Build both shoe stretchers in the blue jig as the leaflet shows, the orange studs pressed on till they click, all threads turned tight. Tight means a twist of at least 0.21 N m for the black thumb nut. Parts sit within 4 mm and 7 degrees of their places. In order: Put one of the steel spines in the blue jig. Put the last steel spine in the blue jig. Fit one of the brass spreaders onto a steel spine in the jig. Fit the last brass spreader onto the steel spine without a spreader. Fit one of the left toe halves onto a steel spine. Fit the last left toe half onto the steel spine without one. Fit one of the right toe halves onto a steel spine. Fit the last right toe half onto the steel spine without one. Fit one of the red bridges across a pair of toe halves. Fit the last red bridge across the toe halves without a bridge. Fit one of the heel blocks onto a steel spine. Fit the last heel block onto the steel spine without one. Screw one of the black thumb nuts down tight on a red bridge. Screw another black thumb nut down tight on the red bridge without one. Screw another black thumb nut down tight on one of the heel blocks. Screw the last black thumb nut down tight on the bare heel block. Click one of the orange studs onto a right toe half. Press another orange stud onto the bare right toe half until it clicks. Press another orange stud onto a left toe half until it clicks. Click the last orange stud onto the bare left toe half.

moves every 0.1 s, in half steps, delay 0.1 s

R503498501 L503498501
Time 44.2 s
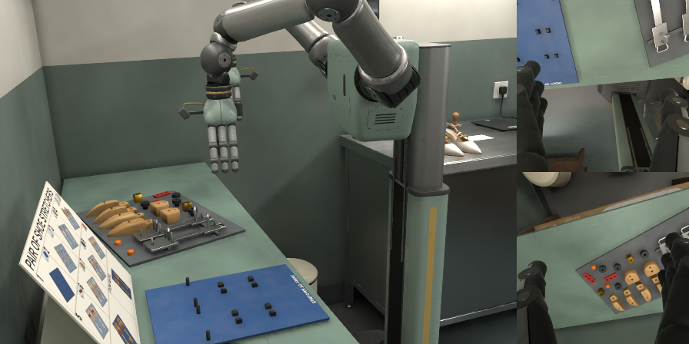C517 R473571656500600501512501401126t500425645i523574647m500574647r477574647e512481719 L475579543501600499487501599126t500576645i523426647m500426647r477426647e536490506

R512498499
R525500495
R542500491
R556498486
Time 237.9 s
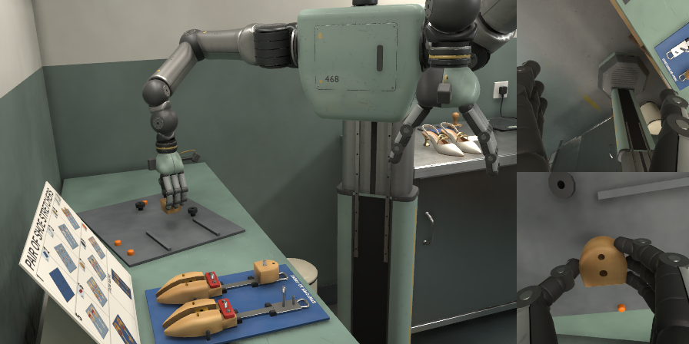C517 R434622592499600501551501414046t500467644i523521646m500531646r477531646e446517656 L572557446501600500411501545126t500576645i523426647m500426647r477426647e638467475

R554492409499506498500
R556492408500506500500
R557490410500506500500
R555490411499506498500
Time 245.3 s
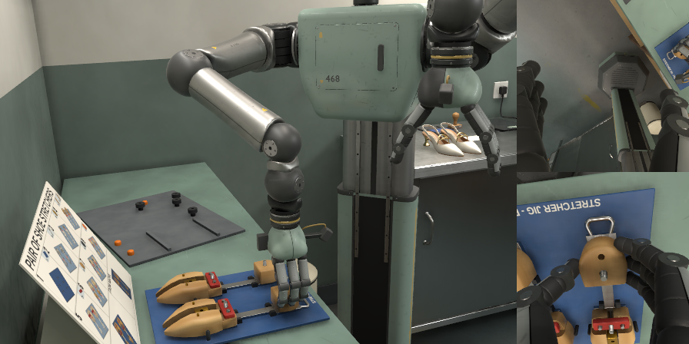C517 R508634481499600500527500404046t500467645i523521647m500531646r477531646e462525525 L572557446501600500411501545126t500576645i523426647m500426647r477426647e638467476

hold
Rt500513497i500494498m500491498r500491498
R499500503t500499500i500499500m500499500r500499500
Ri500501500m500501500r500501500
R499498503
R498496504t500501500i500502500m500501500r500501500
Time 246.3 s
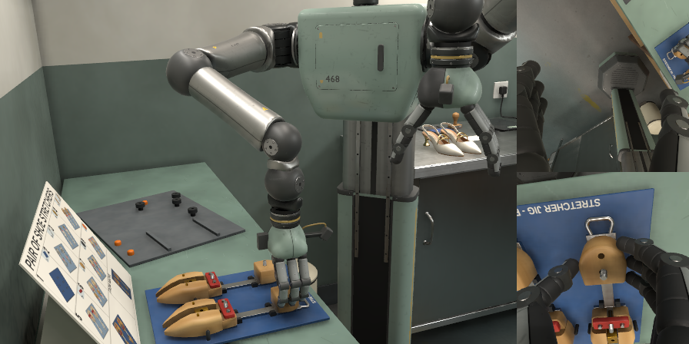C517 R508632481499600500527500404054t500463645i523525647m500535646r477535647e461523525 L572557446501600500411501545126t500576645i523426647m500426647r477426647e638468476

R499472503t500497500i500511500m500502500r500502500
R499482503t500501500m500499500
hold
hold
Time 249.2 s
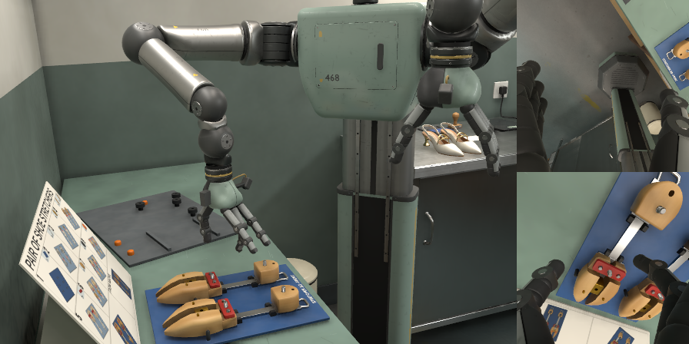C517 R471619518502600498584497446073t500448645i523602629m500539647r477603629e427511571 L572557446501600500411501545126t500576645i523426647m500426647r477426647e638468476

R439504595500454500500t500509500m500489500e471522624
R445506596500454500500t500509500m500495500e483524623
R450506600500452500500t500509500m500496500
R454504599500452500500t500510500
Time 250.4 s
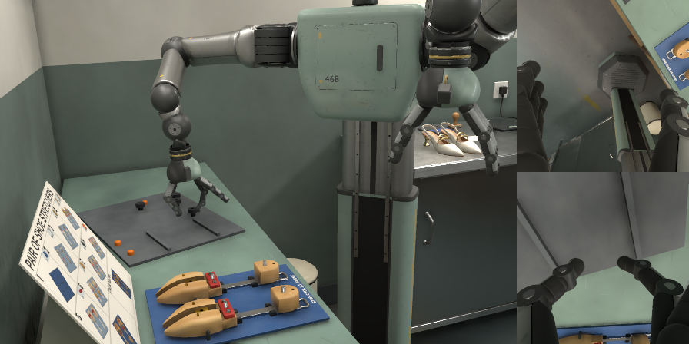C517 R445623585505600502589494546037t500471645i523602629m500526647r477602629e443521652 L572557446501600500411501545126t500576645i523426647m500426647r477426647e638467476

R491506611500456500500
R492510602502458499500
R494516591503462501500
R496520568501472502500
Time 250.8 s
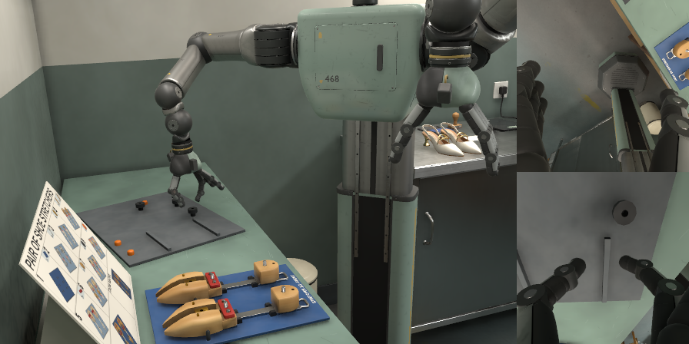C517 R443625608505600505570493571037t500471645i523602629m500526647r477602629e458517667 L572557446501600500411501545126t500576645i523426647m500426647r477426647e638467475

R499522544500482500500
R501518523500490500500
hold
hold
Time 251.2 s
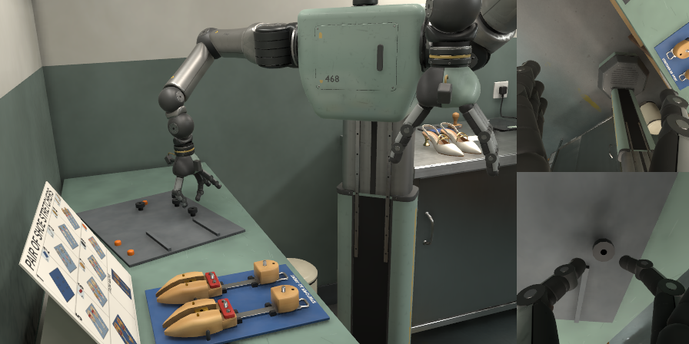C517 R442630617505600505561493579037t500471645i523602629m500526647r477602629e461516669 L572557446501600500411501545126t500576645i523426647m500426647r477426647e638467475

hold
R503498501
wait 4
R504498499
hold
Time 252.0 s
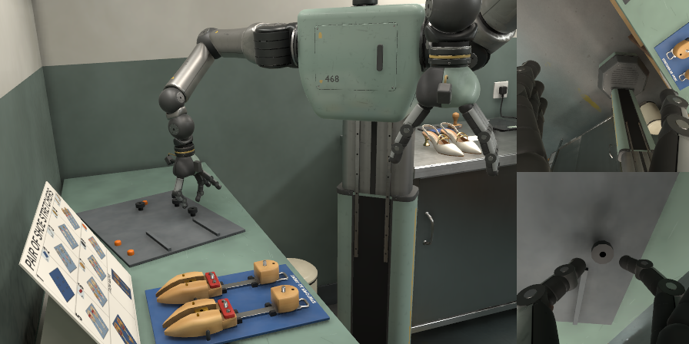C517 R442630616504600505561493579037t500471645i523602629m500526647r477602629e461516669 L572557446501600500411501545126t500576645i523426647m500426647r477426647e638467475

R504500499
hold
hold
R502506503e501508502
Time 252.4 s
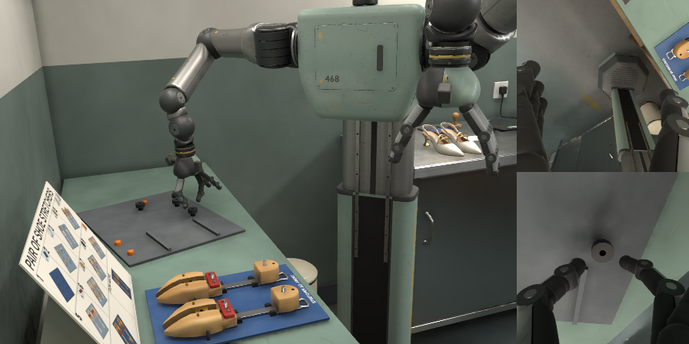C517 R443630616504600505561493579037t500471645i523602629m500526647r477602629e461516669 L572557446501600500411501545126t500576645i523426647m500426647r477426647e638467475

R502514506501500502500
R501522504
R501524502
R501520502
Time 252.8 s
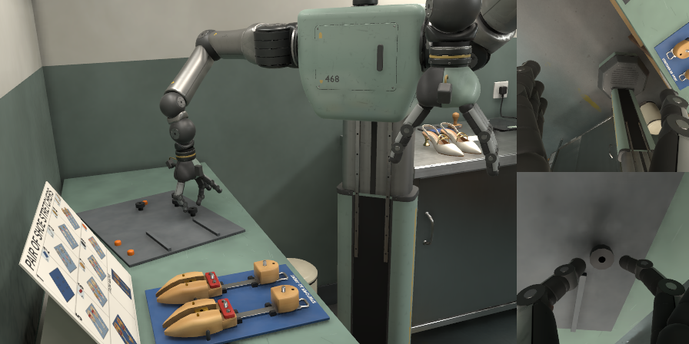C517 R442635617504600506561493579037t500471645i523602629m500526647r477602629e459518668 L572557446501600500411501545126t500576645i523426647m500426647r477426647e638467475

R503514501
R503506501
hold
hold
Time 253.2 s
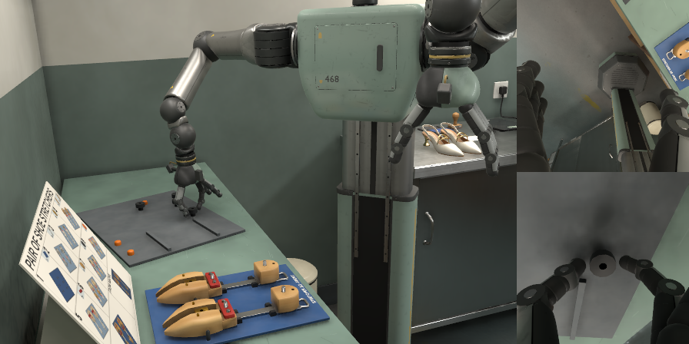C517 R442637617504600506561493579037t500471645i523602629m500526647r477602629e458518667 L572557446501600500411501545126t500576645i523426647m500426647r477426647e638467475

Rt500504500m500496500
Rt500505500m500495500
Rt500505500m500495500
Rt500505500m500495500
Rt500505500m500495500
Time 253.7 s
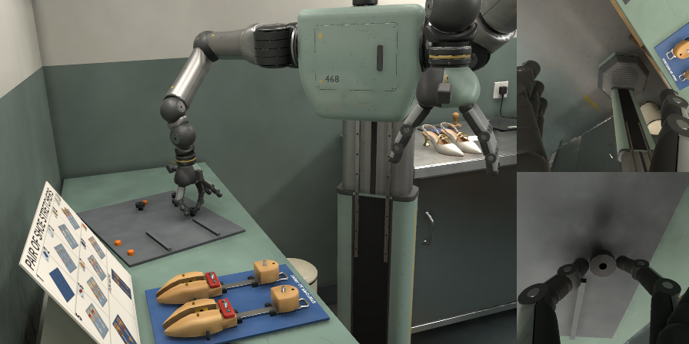C517 R442637617504600506561493579027t500476645i523602629m500521647r477602629e458518667 L572557446501600500411501545126t500576645i523426647m500426647r477426647e638467475

Rt500505500m500495500
Rt500503499i500499501m500494498r500499501
Rt500507497i500496503m500488495r500495505
Rt500510496i500494505m500483493r500494505
Ri500494505r500494505
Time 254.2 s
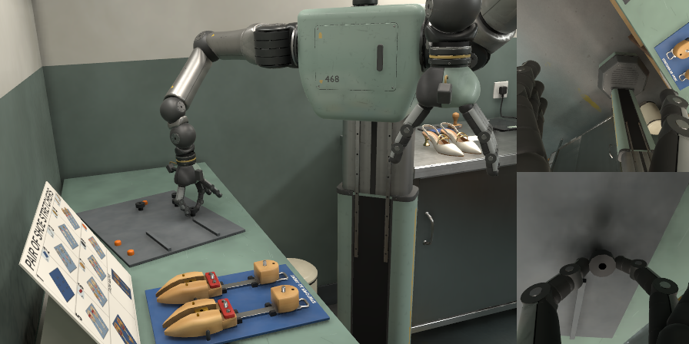C517 R442637617504600506561493579024t500478645i523599632m500519646r477598633e458518667 L572557446501600500411501545126t500576645i523426647m500426647r477426647e638467475

Rt500512496i500494505r500494505
Ri500494505r500494505
Ri500493505r500493505
Ri500493504m500484494
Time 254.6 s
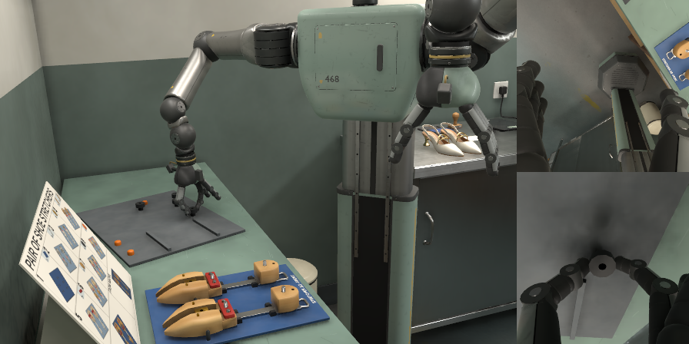C517 R442637617504600506561493579023t500478645i523593637m500519646r477592638e458518667 L572557446501600500411501545126t500576645i523426647m500426647r477426647e638467475

Ri500493504
R503492501i500493504r500496502
R503478501i500493504r500496502
R501466494500496500500i500493504r500496503e508496509
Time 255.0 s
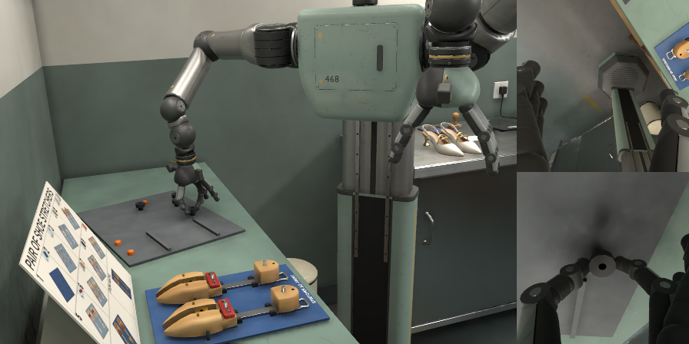C517 R442635617504600506561493579023t500478645i523585642m500519646r477586641e459517668 L572557446501600500411501545126t500576645i523426647m500426647r477426647e638467475

R503458483500490500500i500493503r500495503e499494503
R503458462500478500500e479496487
R502462436500464500500r500501499e455504463
R500470415500452500500r500501499e433506444
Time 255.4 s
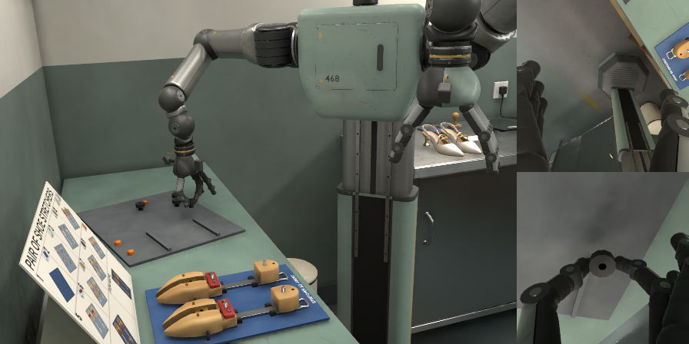C517 R442626608503600506547493588023t500478645i523578645m500519646r477582644e455517665 L572557446501600500411501545126t500576645i523426647m500426647r477426647e638467475

R499478403500444500500r500500499e421508428
R502484397500440500500e418512413
R506488396500440500500r500497501
R510488398500440500500r500495502
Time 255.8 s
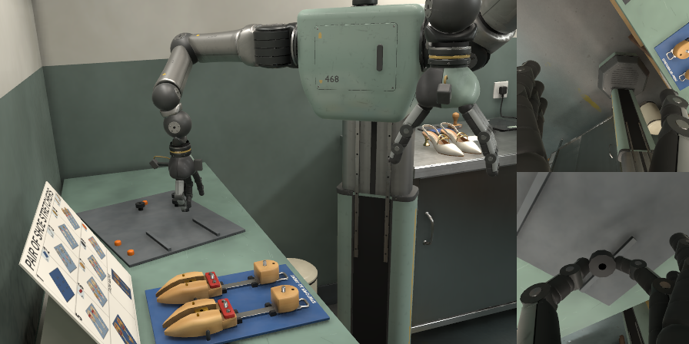C517 R442623586500600507505493600023t500478645i523577645m500519646r477582643e439519647 L572557446501600500411501545126t500576645i523426647m500426647r477426647e638468476

R513488399500440500500
R515488398500440500500
R518488398499440498500
R522488398497438499500
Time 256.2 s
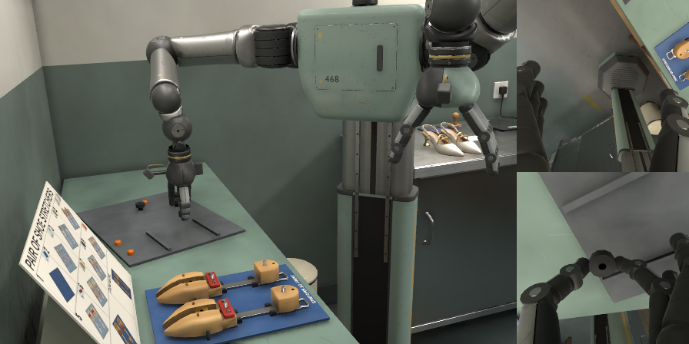C517 R445621564498600507460493591023t500478645i523577645m500519646r477578645e427520623 L572557446501600500411501545126t500576645i523426647m500426647r477426647e638467476

R526488400498438501500
R530488402498438501500e484492378
R532488405500440500500
R535488403500440500500e499480382
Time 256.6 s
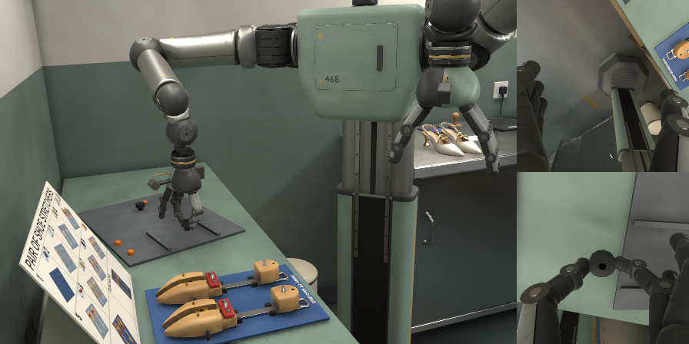C517 R450618542495600504423493563023t500478645i523577645m500519646r477578645e423519598 L572557446501600500411501545126t500576645i523426647m500426647r477426647e638467476

R539488405500442500500e507480386
R541488404498440501500e515482391
R543490407498440501500
R544494409497442499500
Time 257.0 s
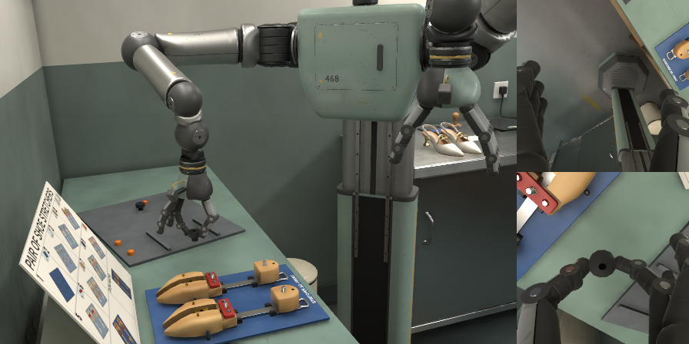C517 R459616520493600502403493523023t500478645i523577645m500519646r477578645e426515574 L572557446501600500411501545126t500576645i523426647m500426647r477426647e638467476

R545500413499444498500
R540510424500450500500
R531520442498460501500
R520528462498474501500
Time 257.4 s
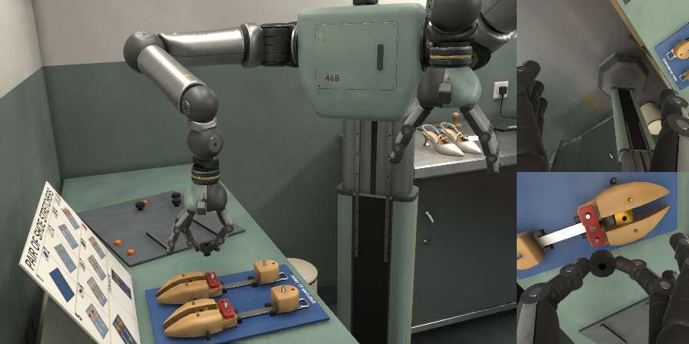C517 R467619504494600500401494486023t500478645i523577645m500519646r477578645e432516557 L572557446501600500411501545126t500576645i523426647m500426647r477426647e638467476

R511530480500486500500
R504524495500494500500
hold
R501500502
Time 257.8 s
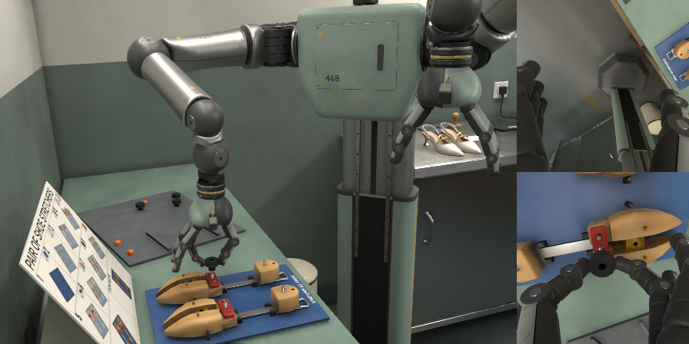C517 R469624501494600499402494479023t500478645i523577645m500519646r477578645e434519554 L572557446501600500411501545126t500576645i523426647m500426647r477426647e638467476

hold
hold
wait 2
R499498506
hold
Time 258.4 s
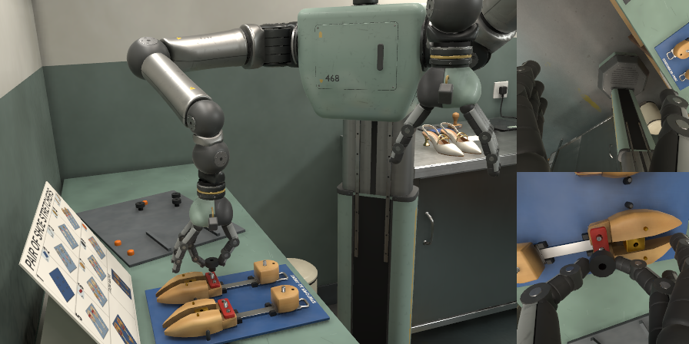C517 R469624501494600499402494479023t500478645i523577645m500519646r477578645e434519554 L572557446501600500411501545126t500576645i523426647m500426647r477426647e638467476

R499498503
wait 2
R501500502
R500504500
R500506500
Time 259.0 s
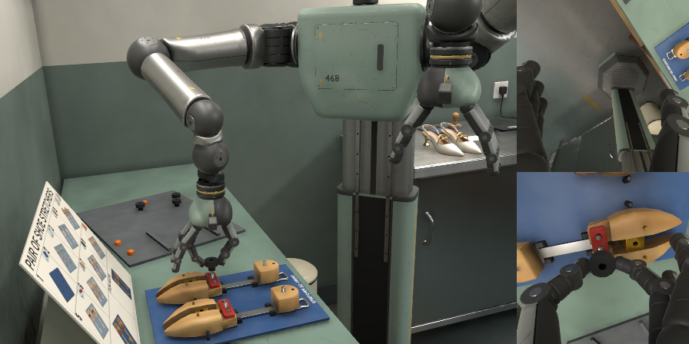C517 R469624501494600499402494479023t500478645i523577645m500519646r477578645e434519554 L572557446501600500411501545126t500576645i523426647m500426647r477426647e638467476

R501506502
R501504502
R501502502
R501502502
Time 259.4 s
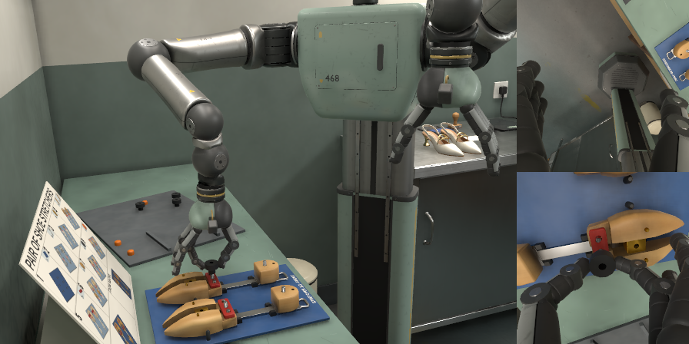C517 R468626500494600499402494479023t500478645i523577645m500519646r477578645e434520554 L572557446501600500411501545126t500576645i523426647m500426647r477426647e638467476

hold
R499502503
R499504503
R501508502
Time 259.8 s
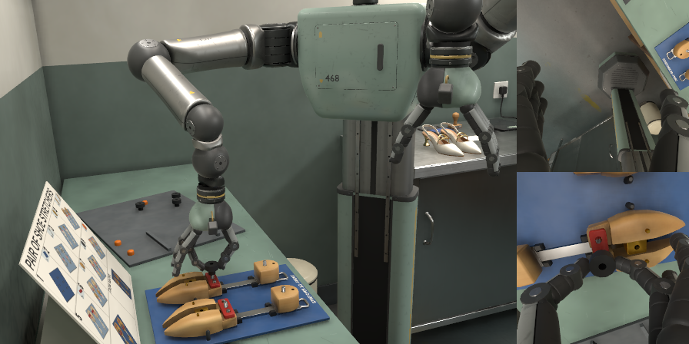C517 R468626501494600499402494479023t500478645i523577645m500519646r477578645e434520554 L572557446501600500411501545126t500576645i523426647m500426647r477426647e638467476

R501508502
hold
R501502502
hold
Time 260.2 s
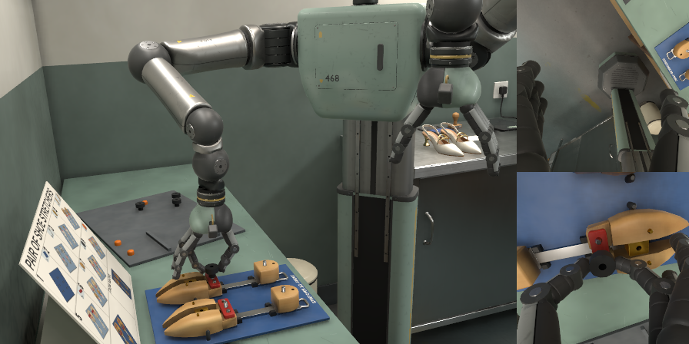C517 R468628501494600499402494479023t500478645i523577645m500519646r477578645e435521553 L572557446501600500411501545126t500576645i523426647m500426647r477426647e638467476

hold
R499502503500548500500
R501502504499594498500t500517494i500502500m500476491r500502500e504514495
R501502504499612498500t500521491i500501500m500470486r500501500
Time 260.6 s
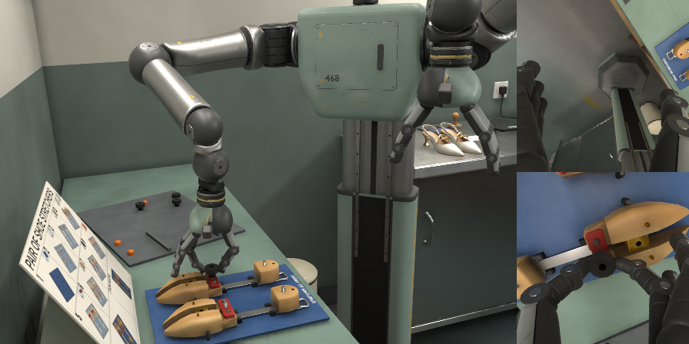C517 R469628501494600501401494513023t500478644i523578645m500519646r477578645e435522553 L572557446501600500411501545126t500576645i523426647m500426647r477426647e638467476

R501502504500616500500
R501502504502616499500m500470486r500499500e506510491
R501502504502616499500i500499500r500499500e504498492
R501500504500614500500
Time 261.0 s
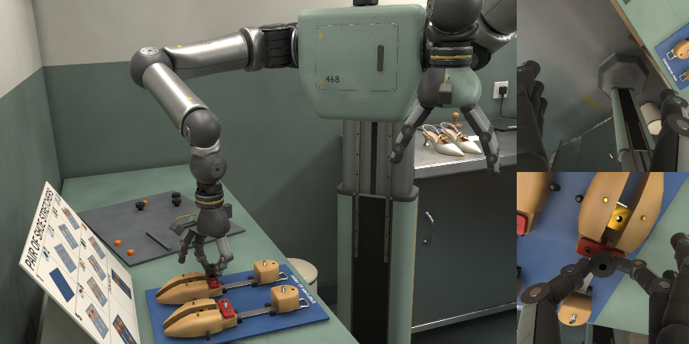C517 R469628501497600505445494583022t500479644i523578645m500519646r477578645e435524553 L572557446501600500411501545126t500576645i523426647m500426647r477426647e638468476

R501502504500614500500e499510503
R499502506502614499500e500502500
R499500506502614499500
R499502506500616500500
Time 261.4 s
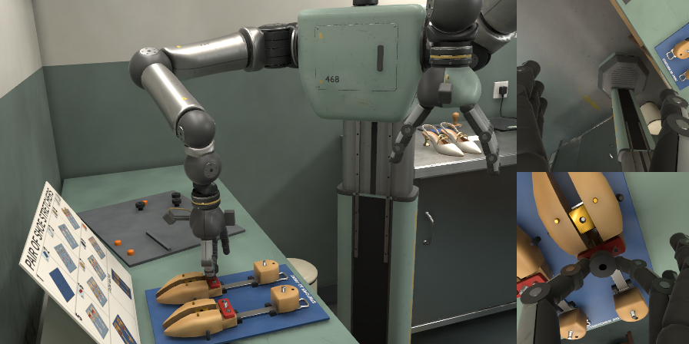C517 R469628501502600506527494596022t500479644i523578645m500519646r477578645e434525554 L572557446501600500411501545126t500576645i523426647m500426647r477426647e638467476

R501502504500614500500
R501500504502614499500e494516516
R502502506501616497500
R502502506500614500500
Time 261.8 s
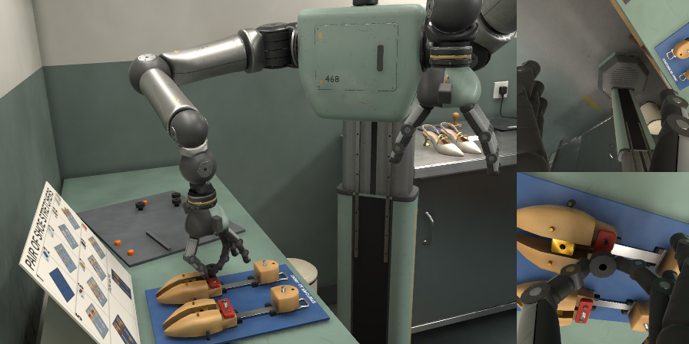C517 R469628501506600502590494542022t500479644i523578645m500519646r477578645e433529559 L572557446501600500411501545126t500576645i523426647m500426647r477426647e638467476

R502502506500612500500
R502502506502612499500
R502502506502616499500e496514515
R503502505500616500500e496498508
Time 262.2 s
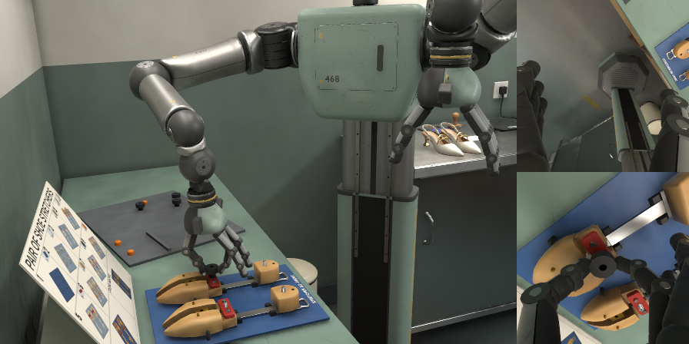C517 R468628501506600498591494460022t500479644i523578645m500519646r477578645e431533563 L572557446501600500411501545126t500576645i523426647m500426647r477426647e638467476

R503502505500614500500e498498504
R502500503500612500500
R502502503500612500500e502502496
R502502503499614498500e503494491
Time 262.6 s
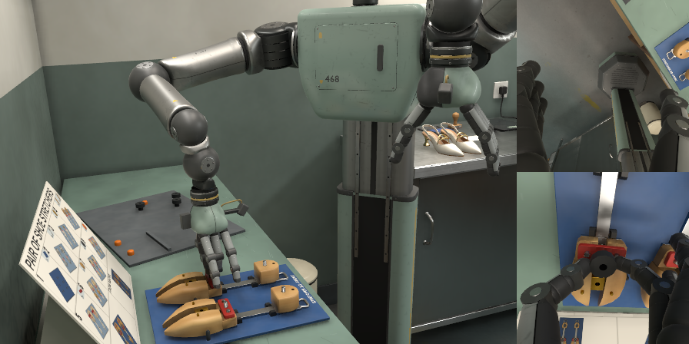C517 R468628501501600494530494405022t500479644i523578645m500519646r477578645e431533564 L572557446501600500411501545126t500576645i523426647m500426647r477426647e638467476

R502500503499616498500e504488485
R502502503502614499500e506492481
R502502503502606499500t500515494m500476490
R502500503500566500500t500505499m500491498
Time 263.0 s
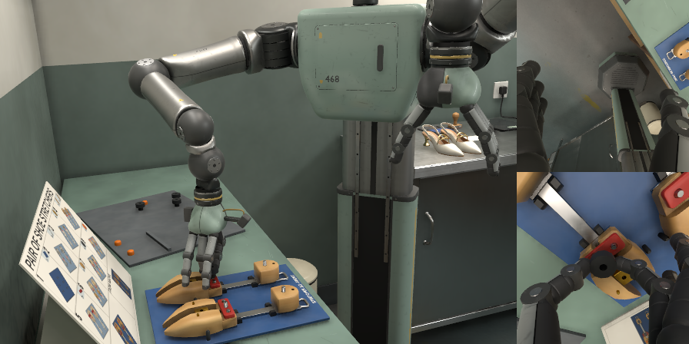C517 R468628501497600495449494414022t500479644i523578645m500519646r477578645e432532561 L572557446501600500411501545126t500576645i523426647m500426647r477426647e638467476

R502500503500512500500t500499500m500500501
R501500502500454500500m500501500
R499500503500406500500t500499500e495484503
R501498502500386500500t500499500m500500499
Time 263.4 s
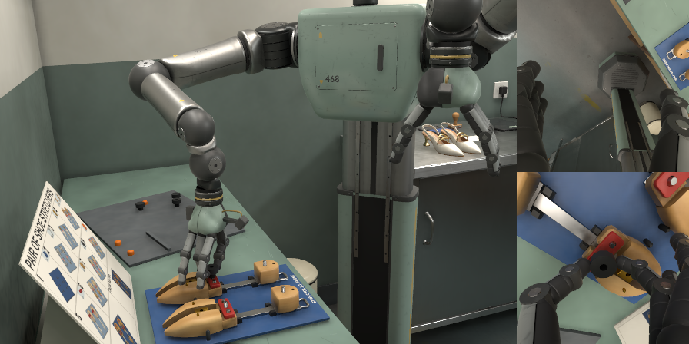C517 R468629501499600494473494404027t500477644i523578645m500522647r477578645e431531562 L572557446501600500411501545126t500576645i523426647m500426647r477426647e638467476

R501496502498382501500t500497500i500502499m500502499r500502499
R499496503498382501500t500495500m500504500e499484498
R501496502500382500500t500496500m500504500
R501498502500384500500t500498500i500505498r500505498
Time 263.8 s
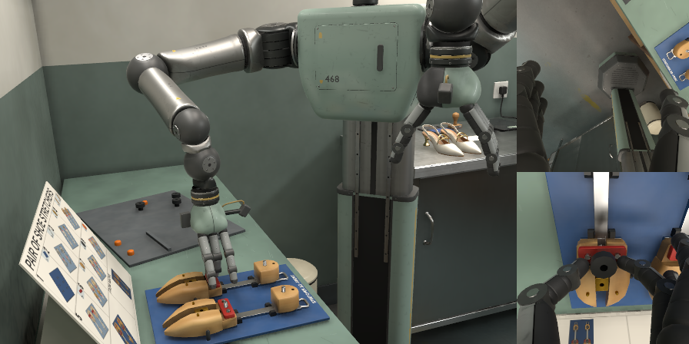C517 R469628501504600495558494418033t500474644i523579644m500525647r477579644e431527562 L572557446501600500411501545126t500576645i523426647m500426647r477426647e638467476

R500498500498384501500t500499500i500514493r500514493e504480485
R498498501498384501500i500516490r500516490
R501498502500384500500t500499500i500515490r500513491
R501498502501384502500i500511492e512478472
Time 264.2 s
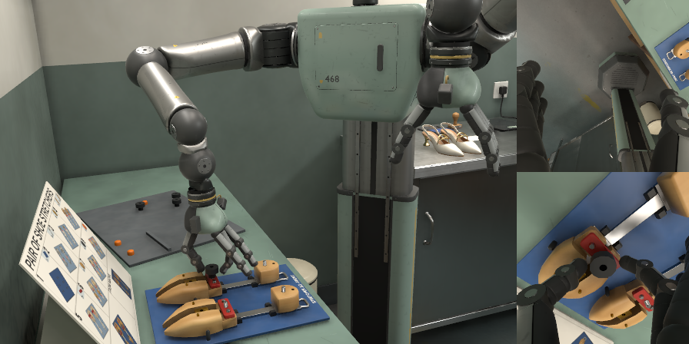C517 R469628501507600500599493491036t500473644i523594636m500526647r477593637e432523559 L572557446501600500411501545126t500576645i523426647m500426647r477426647e638467476

R500498500498382501500i500508494r500505496
R501498502498382501500i500505496r500506495
R502498503500382500500e516478470
R503498501500382500500r500505496
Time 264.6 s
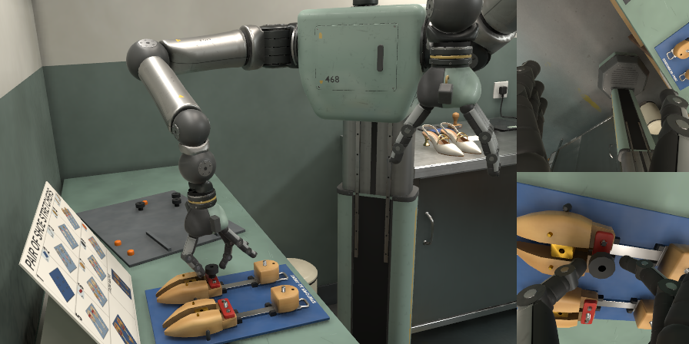C517 R469628501505600504569494572036t500472644i523601630m500526647r477595636e434518554 L572557446501600500411501545126t500576645i523426647m500426647r477426647e638467476

R500498500498384501500r500504497e518472470
R501498502498384501500r500504497
R501498502498384501500i500501499r500504497
R502500503500384500500r500504496
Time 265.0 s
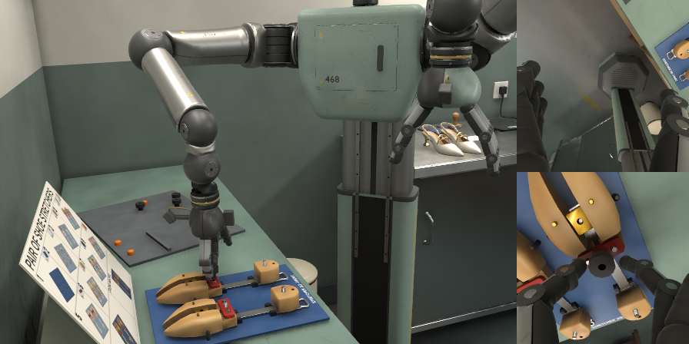C517 R469628501500600506489494599036t500472644i523602630m500526647r477599633e438513549 L572557446501600500411501545126t500576645i523426647m500426647r477426647e638467476

R502498503501384502500r500504496e503506493
R499498503498384501500e500512500
R499500503498384501500i500502498r500503498e500502500
R499498503498382501500e498504504
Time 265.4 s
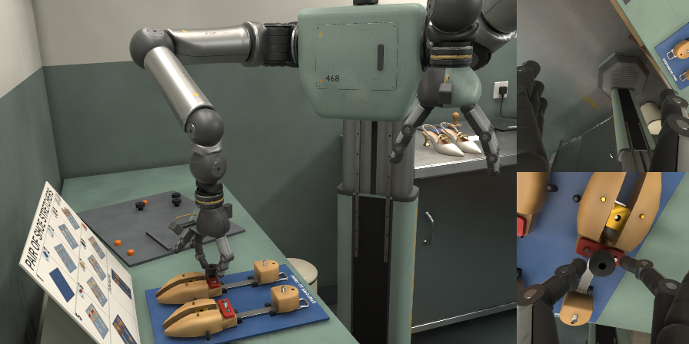C517 R468628501495600503417494555036t500472644i523601631m500526647r477599633e438512548 L572557446501600500411501545126t500576645i523426647m500426647r477426647e638467476

R502498503500382500500t500501500m500498500r500504497
R501498502500384500500t500504500m500495500
R501498502498392501500i500502498
R499500503500430500500m500495500
